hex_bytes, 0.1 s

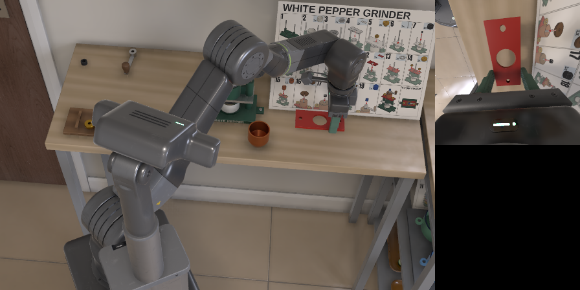R 318 1308 1055, 1 100 -1, 10 0 100, 57. Base. Camera 1372, 1 80 59, 100 -1 0

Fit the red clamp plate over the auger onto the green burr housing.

89A822704800800800919800800800
